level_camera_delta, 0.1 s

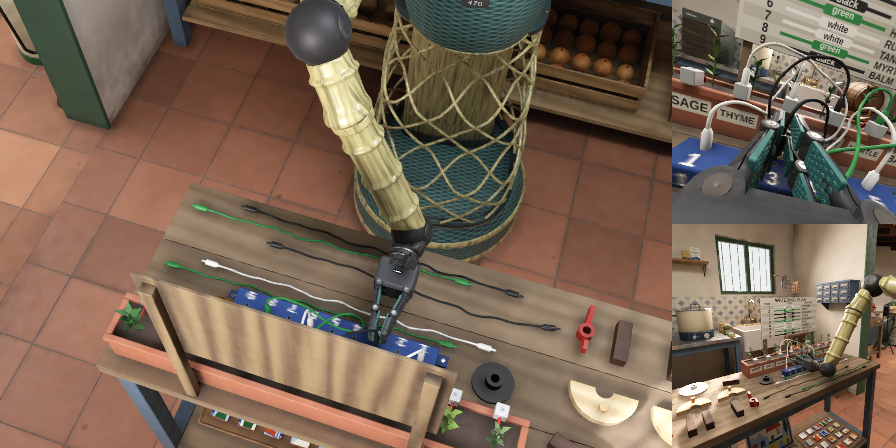R 80 1426 631, -32 4 -95, -95 0 32, 11. Base. Camera 2308, 0 85 52, 100 0 0

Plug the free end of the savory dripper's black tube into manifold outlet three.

R499507500500500500489 B500500500
